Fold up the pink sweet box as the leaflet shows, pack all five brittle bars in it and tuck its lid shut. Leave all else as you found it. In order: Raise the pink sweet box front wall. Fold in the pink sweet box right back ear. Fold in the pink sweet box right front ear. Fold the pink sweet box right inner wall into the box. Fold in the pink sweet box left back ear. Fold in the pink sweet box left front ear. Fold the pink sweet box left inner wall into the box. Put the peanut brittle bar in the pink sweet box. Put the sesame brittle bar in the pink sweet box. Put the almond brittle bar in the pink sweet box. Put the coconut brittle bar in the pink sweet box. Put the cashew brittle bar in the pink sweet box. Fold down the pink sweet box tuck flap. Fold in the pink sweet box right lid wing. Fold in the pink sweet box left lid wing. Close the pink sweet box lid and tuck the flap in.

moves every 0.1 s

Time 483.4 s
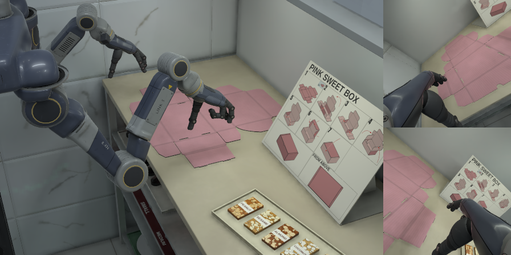C532 R516708587500600500592500539096t515488623i523606624m506606625r490540566l479539560e459715538 L448708668500600500408500461096t515512623i521394624m504394625r487394622l472396602e372712669

Li502500500m501500500r500540494l502524507
Li502500500m502500500r502560468l506556494
Lr503549450l507560465
Lr503522455l504535454
Ll501507468
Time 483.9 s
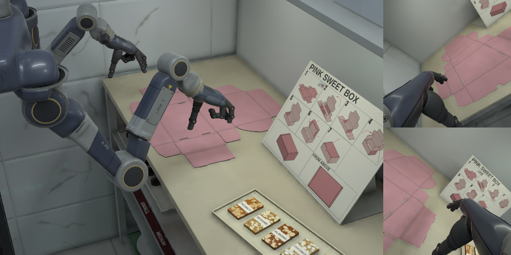C532 R516708587500600500592500539096t515488623i523606624m506606625r490540566l479539560e459715538 L448708668500600500408500461096t515512623i523394624m506394625r490460571l478462568e372712669

Ll500499487
Rt500502501i500497501m500498500 Lt500499501i500503501m500502500r500500497l501499495
R502505505500500501500t500510501i500487501m500490500 L510505509500500501500t500490501i500513501m500510500
R505514512499500502500t500511501i500486501m500488500 L526514523499500502500t500488501i500514501m500512500
R507519517499500503500t500513501i501489500m500488500 L535519532499500503500t500486501i501511500m500512500
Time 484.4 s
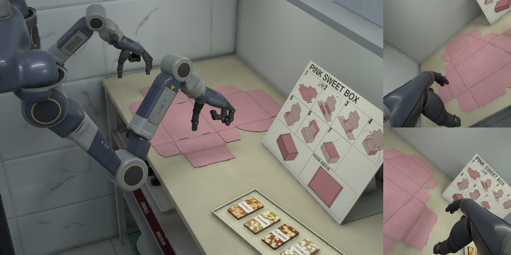C532 R517712590498600499592503539080t515498624i523592626m506596625r490540566l479539560e459715539 L455712674497600499408497461080t515502624i523408626m506405625r490460566l479461560e374711670

R507520518499500503500t500505500i501497500m500495500 L536520534499500503500t500496501i500499500m500501500
R506519517499500503500t500505500i500497500m500495500 L535519533499500503500t500482500i500507500m500508499r500500498l500500498e517486514
R506518516499501503500t500505500 L535518533499500503500t500497500i500503500m500505500r499500500l500500499
R506518517499501503500t500501500i500501500m500499500 L535518533499500502500t500488500i500506500m500507500r500500499l500500499
R506519517499500503500t500507500i500497500m500497500 L536519532499500502500t500505500i500499500m500500501r500500501l500500501
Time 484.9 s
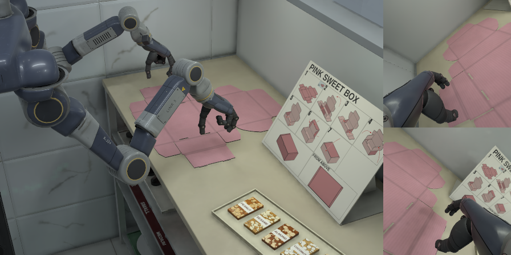C532 R521723601491600496592510538069t515505625i524589626m506590625r490540566l479539560e460713543 L475723693490599495408489461059t515488625i523414626m506413625r490460565l479461559e385704677

R510525515499500502500t499500500i500500499m500499500 L533524528t500505499
R513531513500500501500t500506500i500497500m500496500 L529531521500500501500
R510524507500500501500t500497500i500501500m501500500 L518524512
R504510501 L506509504501500499500t500501500
Rm500501500 L500500500
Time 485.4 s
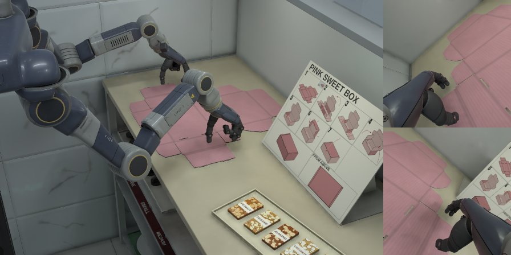C532 R526733606488599495591513538066t515506625i524588625m507588625r490540566l479539560e461712545 L486733701488599495408487462068t515495624i523412626m506412626r490460566l479461560e394701678

R498499498t500499500
hold
hold
hold
L500499497
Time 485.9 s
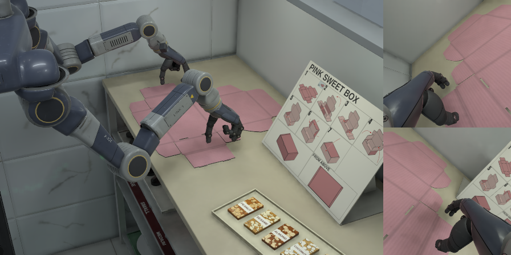C532 R526733605488599495592513538067t515506625i524588625m506588625r490540566l479539560e460713544 L486734701489599495408488462068t515495624i523412626m506412626r490460566l479461560e394701678

hold
hold
hold
R499510499 L499509500
R499519500 L499518500e498503498
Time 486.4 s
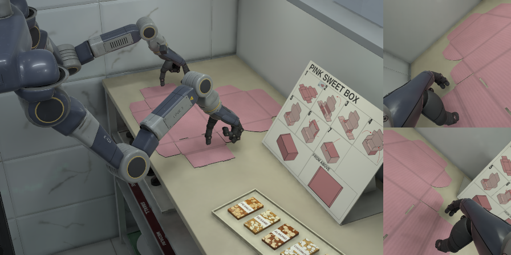C532 R525736605488599495592513538067t515506625i524588625m506588625r490540566l479539560e460713544 L486736701489599495408488462068t515495624i523412626m506412626r490460566l479461560e394702677

R498518500 L499517499
R495511501 L498511497
R492505501 L495505493
R487502499 L492501489m501500500
R480502494500501500500 L486501488500501501500
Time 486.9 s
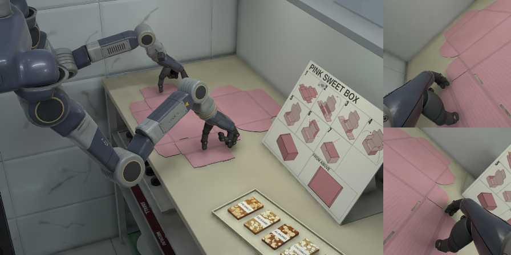C532 R522740606489599496592511538068t515506625i523589625m506588625r490540566l479539560e456716543 L483740698489599496408489462068t515495624i523412626m506411626r490460566l479461560e391704675

R475502489500502500500 L480501489500502501500
R471502487500502501500 L477501488500502501500
R472502487 L478501488499502501500i501501500
R478502490499501501500 L483501490499502501500m500501499
R484502492499501501500i501499500 L488501493
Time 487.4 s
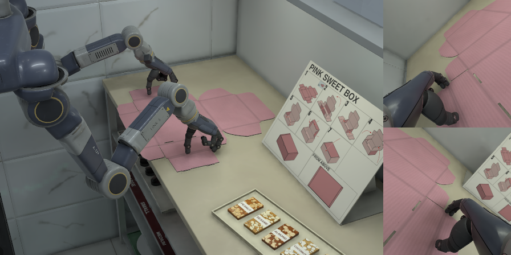C532 R509740600490599496593510535068t515506625i523588625m506588625r490540566l479539560e447722538 L473740693489599496407489464068t515495624i523412625m507412625r490460566l479461560e382710672

R491502496i501499500 L494501496
hold
Ri501498500 Li501501500m500500501
hold
Lm499500501
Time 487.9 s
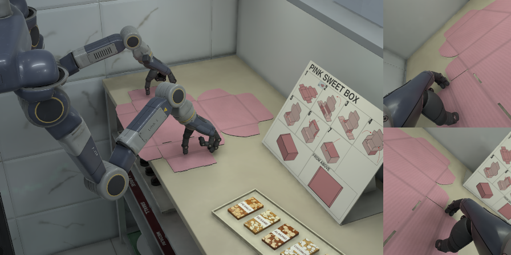C532 R508740600490599496593511535068t515506625i523588625m506588625r490540566l479539560e446723537 L473740693489599496407488464068t515495624i523412625m507412625r490460566l479461560e381711671

R497500499t500503500i501494501m500496501 L500499498500501501500t500495500i501500500m500504500
R495488501501499500500t500504500m500495500 L503489496500504500500t500488500m500512500
R492477504502497498500i500496500 L507479494499508500500t500488500m500512500
R484480506503496496500t500503500 L511482491499512499500t500489500m500497500e510487513
R476492508504495494500t501512499i499495499m500494499r500501498l500500498 L513493487500516498500t500490500i499500500e509490509
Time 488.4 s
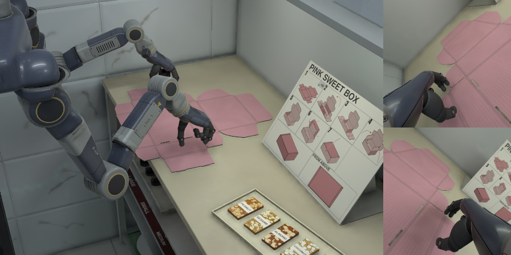C532 R503734603494600499592505539058t515510625i524583625m506583625r490540566l479539560e446723538 L476734690489599497403489478051t515481624i524412625m506418626r490460566l479461560e384707674

R472498508504494494500t500502500i500498500m500498500r499500500l499500500 L514500485500518498500t500491500
R472497508504494493500t500498500i500501500m500501500r500500501l500500501 L514500485499518498500t500491500
R472498508505494493500l500500501 L514501485499518498500t500490500
R472498508505494493500 L514501485500518498500t500493500
R472498508505494493500 L514500485500518498500t501492497i500508500m500508499r500500499l500500499
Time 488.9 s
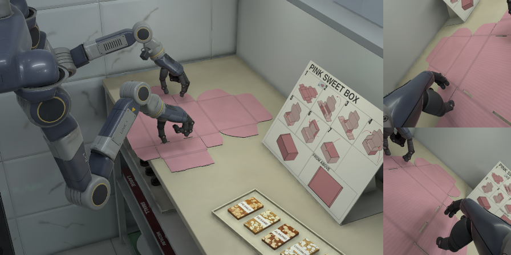C532 R488733608508599508586489549057t515511625i524582625m506583625r490540566l479539560e434727532 L485735683492600500401492513039t515467624i523412625m507414625r490460566l479461560e390704676

R472499508505494494500 L514500485499518498500t500501500i500503500m500503500r500500501l501500500
R472499508504494494500 L514501485499518498500t499501500i500510500m500510500
R472498507504494493500 L514501485499518498500t499503501i500512500m500512500r500500501
R472498508505494493500 L514501486500518498500t500500501i500512500m500512500
R472499507505494493500 L514500486500518498500i500512500m500512500
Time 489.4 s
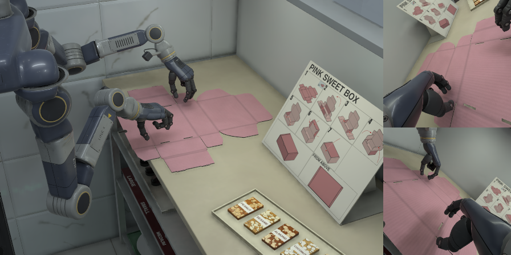C532 R473732613519597518578474557057t515511625i524583625m506583625r490540566l479539560e423729526 L493736675495600501411495546023t515467624i523429625m506431625r490460566l479461560e399700677

R471499507505494493500 L513500485499518498500t500498500i500512500m500512500
R471498507505494493500 L513500485499518498500t500497499i500508500m500503500
R472499507504494493500 L514501485500518498500t502478492i499509497m499508496r500499498l500500498
R472499507505494493500 L514501485500518498500t500499500i500504500m500503500r500500499l499500500
R472500507505494493500 L514501486499518498500t501495498i500505499m500505499r500500499l500500499
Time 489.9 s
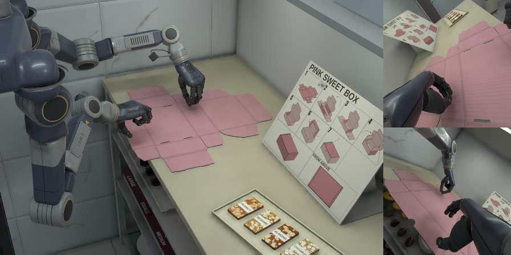C532 R458731618529591529567459562057t515511625i524583625m506583625r490540566l479539560e413729517 L501737668499600500433499574000t516457622i523442625m506442624r490460565l479461559e411695675

R475502506504495494500 L512502487499516498500t502487493i499511496m500509496r500500497l500500498
R484510504502497497500 L507506492500509499500t500502501i500501500m500500501r500500501l500500501
R494519501 L501510497t500497499i499502499m500502499r500500499l500500499e504498498
R499524499 L499511500t499509503i500497501m500497502r500500502l500500502
R501522499 L499511500500500499500t499509503i501497501m500497502
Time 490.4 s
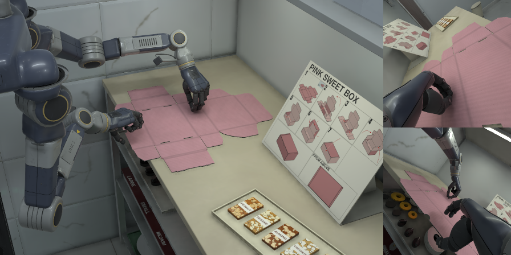C532 R453739620532589532562455564057t515511625i524583625m506583625r490540566l479539560e408728512 L504741665500600500442500581000t515458622i523445624m506444624r490460565l478461559e417692672

R508515502 L499507499
R515506505 Lt499507502m500497501
R515494505 Lt499508502i501496502m500497501
R512482504 Lt499509502
R511470504 Lt499509503i501495502m500497502
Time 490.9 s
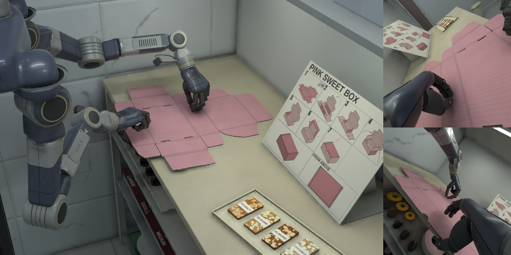C532 R459737622531589532563455564061t516506624i524583625m506583625r490540566l479539560e410728515 L504741665501600500442501581002t515461623i523445624m506442625r490460566l478461560e417692672

R513463504t499504500 Lt499509503i501494502
R514460505t499506500 Lt499510503i501494502
R515460506t498507500 Li501495502
R517461507t498508500 Lt500510502
R519462507t499508500 Li501495501
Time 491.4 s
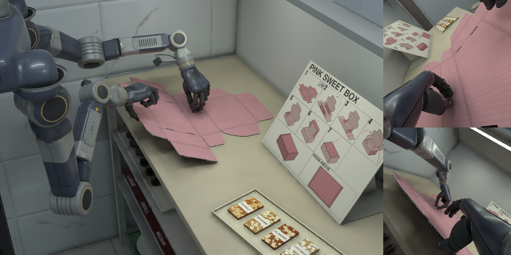C532 R467716625531589532563455564059t515509624i524583625m506583625r490540566l479539560e424729527 L504741665501600500442501581006t514463624i524443626m506441626r490460566l478461560e417692672

R521464507t499507500 Lt501510502m501498500
R523466508t499507500 Lt501510502
R526468510e535487526 Lt501511502i501495501
R526471510e533486522
R516482506t500503500e519491513 Lm499500500
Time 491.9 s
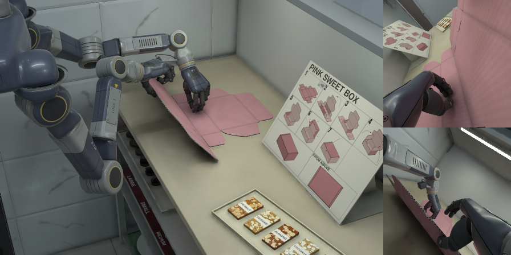C532 R480700630532589532563455564054t514513624i524583625m506583625r490540566l479539560e442723542 L504741665501600500442501581008t515464624i524441625m507440625r490460566l478461560e417692672

Rt500502500e506498504
Lt501502500i499500500m500502499
Rt500501500 Lt501495499i499503499m500504498r500500498l501500498
R497502499t500497500i500503500m500503500 Lt502489497i499506498m500506497r500500497
R486515495t500487500i500512500m500512500 Lt502486495i499508497m499506497l501500497
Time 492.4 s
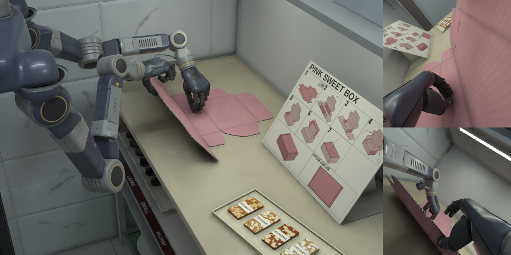C532 R479700630532589532562455564059t515510625i524585625m506585625r490540566l479539560e443723543 L504741664501600499442501581000t516457622i523442625m506445623r490460564l479461558e417692672

R474528491t500478499i500518500m500518500 Li499507498m500504499r500500497
R470536490t500479498 Lt499510503i500499501m500496503r500500502l500500502
R473538491t500485497 L497505502i501497502r500500502l500500502
R483524495 L497504502501499501500
R494508498t499500500 Lr500500502l500500501
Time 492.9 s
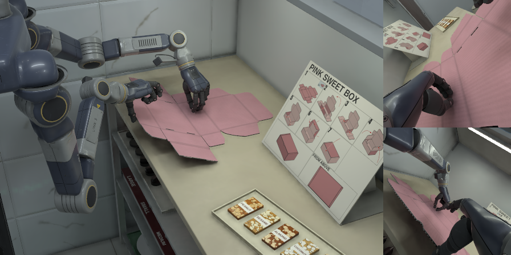C532 R467716626532589532562455564096t515485622i524601625m506601625r490540566l479539560e427729529 L504741665501600499441501581006t515463624i524442625m506442625r490460565l479461559e417692672

Rt500506502 L498505501t500503501i500498501
Rt500507502 Li500498501
Rt500508502 L499499499500500500500t499503501
R500500500t500507502
Rt499506502 L500500500
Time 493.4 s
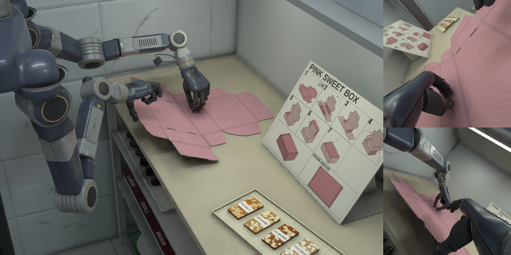C532 R467716626531589532563455564094t515492624i524601625m506601625r490540566l479539560e427729529 L504741665501600499441502581009t515465624i524441626m506442625r490460566l479461559e417692672

Rt499503501 Li500500499
Lt500500501
R499500499 Lt501500500i500501499
R492511497 L500495502501497501500t501500500
R481527493t500501500 L502487506501492501500
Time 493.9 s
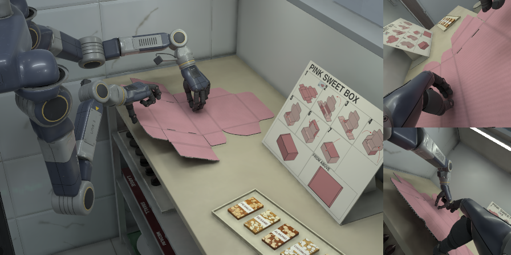C532 R465720625531589532563455564092t515494625i524601625m506602625r490540566l479539560e425729527 L505739666500600500439500579008t515465625i524442625m506442625r490460566l479461559e417692672

R478535494t500499500 L505479509501488501500
R481535498 L507476510501485501500
R488533502499500501500 L509479512501484501500
R494532506 L510484514500483501500
R498529509499500501500t500499500 L511486514500482501500
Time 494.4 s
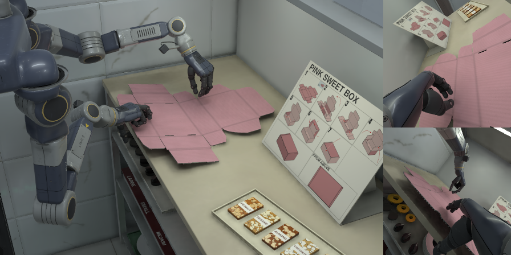C532 R458739626531590531563456564093t515493625i524601625m506602625r490540566l479539560e415729519 L509729673498600500418498557008t515465625i524442625m506442625r490460566l479461559e417688675

R498527508 L510486514501482501500
R498520505 L510486513501482500500
R499512501500500501500 L509488513500482501500e502489504
R500508500 L509489513500482501500e504489503
R500508499500500500500 L510490514501482501500
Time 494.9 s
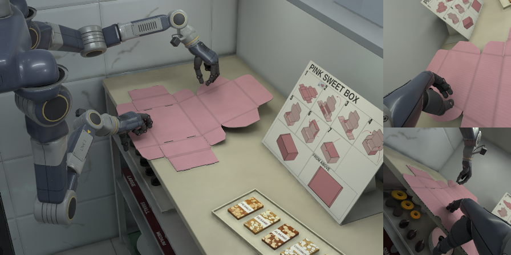C532 R457747628530590531563457564094t515492624i524601625m506602625r490540566l479539560e415729519 L515723681496600499404496526008t515465625i524442625m506442625r490460566l479461559e418684677

R500507499 L509493513501482501500
Rm500499501 L508495513501482500500
R500505499m500498501 L507498513501483500500
Ri500498501 L507499513501483501500
Rm500497501 L508500513501482501500
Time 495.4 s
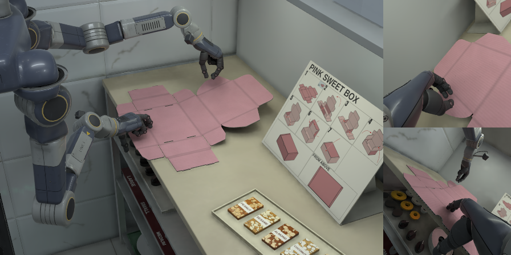C532 R457748628531590532563456564095t515492624i524602625m506603625r490540566l479539560e415729518 L519721689494600499400494492008t515465625i524442625m506442625r490460566l479461559e421680676

L508499513501482501500
Rm500496501 L507499512500482501500
Ri500497501 L507499512500482501500
L505499509501488501500
Rm500495501 L501499503501495500500
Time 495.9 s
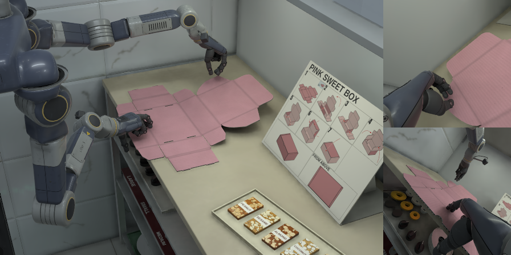C532 R457747628531590532563455564095t515492624i523602626m506603625r490540566l479539560e415729518 L523721695493600497407492465008t515465625i524442625m506442625r490460566l479461559e426676673

hold
Ri501497500 L499500500
hold
Rm500495502 Lt500501500i500498501m500498500
L501500500t500510500i500490501m500490500
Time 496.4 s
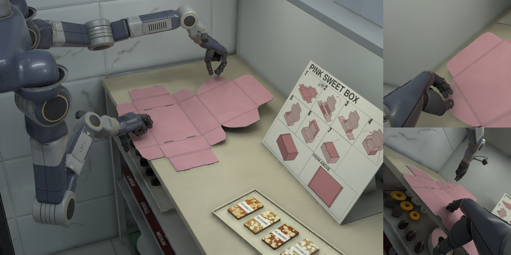C532 R457747629531589532563455564094t515492624i524601625m506602625r490540566l479539560e415729518 L523721695493600498407493464010t515466625i524440626m506441625r490460566l479461559e425677674

L503500501t500518500i500482500m500482500
Ri500498501m500495501 L505501502t500524500i500477500m500476500
L505501503t500523500i500477500m500477500
L505501502
Rm500494501 L505500502
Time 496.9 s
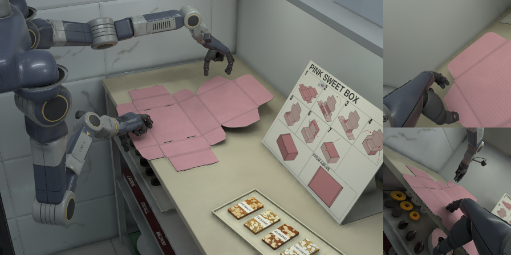C532 R457747629531589532563455564094t515492624i524601626m506602626r490540566l479539560e415729518 L526722697493600497407493465071t515496625i524410626m506410626r490460566l479461559e429674671

Ri499498500 L504500503
Ri499499500 L504500503500499500500
L505501503
Rm500494500 L505500502
L504502502
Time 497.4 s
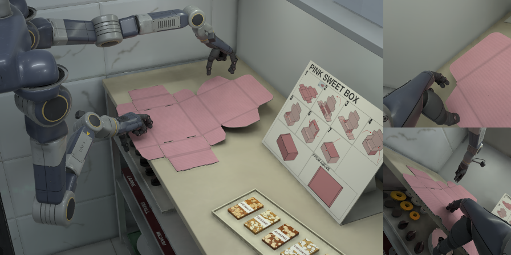C532 R457747629531589532563455564094t515492624i524601625m506602625r490540566l479539560e415729518 L529722699493600497407492464073t515497625i524409626m506409626r490460566l479461559e433671667

L503506501
L501509500
R499505498 L500511499
L500513500
Rm500493501 L500513499
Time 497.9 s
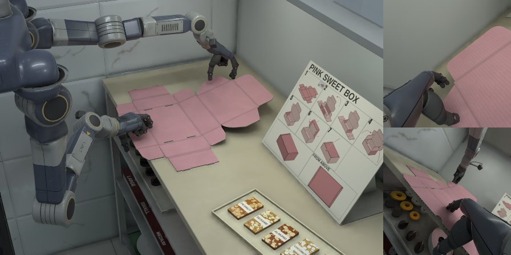C532 R457747629531589532563455564094t515492624i524601625m506602625r490540566l479539560e415729518 L530728699493600497407492464073t515497625i524409626m506409626r490460566l479461559e437670663

L495509498
L487506495
L483498494e474519524
Rm500492502 L484486493499500501500
L486476493498500501500
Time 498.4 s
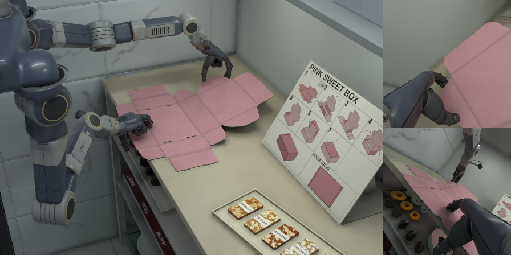C532 R457747629531589532562455564094t515492624i523601625m506602625r490540566l479539560e415729518 L524727697493600497407492464074t515497625i524407626m506409626r490460566l479461559e428677671

L485473493498500502500
Ri500499501 L481471492497500502500i500503500
Rm500492501 L476468490497500503500i500505500
L472469488497500503500i500507500
L470470488497500503500i500507500e482496515
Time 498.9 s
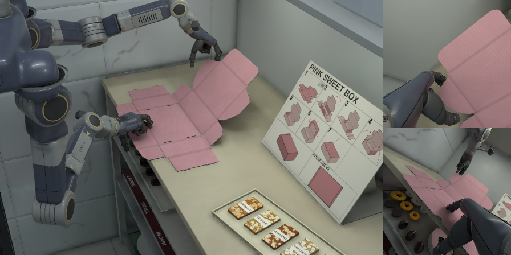C532 R457747629531589532562455564094t515492624i524601626m506602626r490540566l479539560e414729518 L512710692490599492408488463074t515497625i523407625m506409626r490460566l479461559e419676679

L468474487496500503500e481497514
L466477486496500503500i500506501e481499512
L465480486496500503500
Ri500499500 L464483485496500504500
Ri500499499 L463486485496500504500
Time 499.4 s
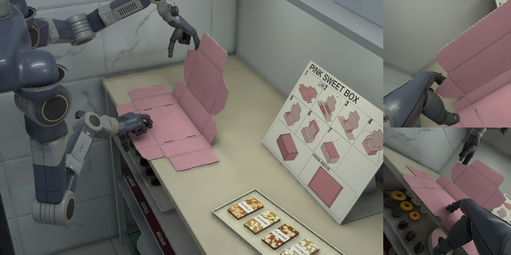C532 R457747629531589532562455564093t515492624i523600626m506601626r490540566l479539560e414729518 L493699685485598486409481464073t515497625i524410625m506409626r490460566l479461559e407677686

Ri500499499 L462489485496500503500
Ri500501498m500492500 L462494485497500503500e478507506
Ri500501498 L462498485497500503500e477508505
Ri501501497 L462502484496500503500e478512502
Ri501502499 L462505484496500503500i500502501e478515500
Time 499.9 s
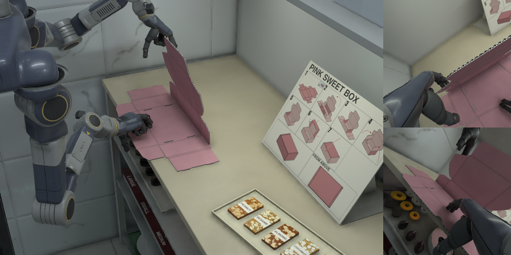C532 R457747629531589532562455564094t515492624i524601624m506601625r490540566l479539560e415729518 L472697676481596480410475464072t515497625i524411625m506409626r490460566l479461559e394683689

Ri500501500 L463509485496500504500i500501501e474511501
Ri500500502 L464512485497500504500i501501500e469503504
Rm500492502 L466516486497500503500e464501504
L467520486496499503500i500500499e466508499
L469524487496499503500e470517492
